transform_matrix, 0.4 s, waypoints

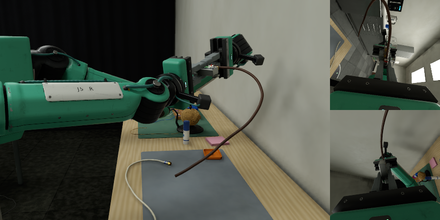R 588 368 347, -6 98 18, 0 18 -98, 16. L 579 407 354, 7 -98 -16, -1 -16 99, 10. Camera 991 -254 441, -62 74 -26, 77 64 0
right matrix: 0.998 -0.002 -0.056 0.588 0.055 0.185 0.981 0.368 0.009 -0.983 0.184 0.347; gripper: 0.016
left matrix: 0.997 -0.013 0.072 0.579 0.069 -0.164 -0.984 0.407 0.025 0.986 -0.163 0.354; gripper: 0.010

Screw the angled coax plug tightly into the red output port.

right matrix: 0.998 -0.002 -0.056 0.588 0.055 0.185 0.981 0.368 0.008 -0.983 0.185 0.347; gripper: 0.000
left matrix: 0.927 -0.367 0.078 0.579 0.012 -0.180 -0.984 0.407 0.375 0.913 -0.162 0.354; gripper: 0.000
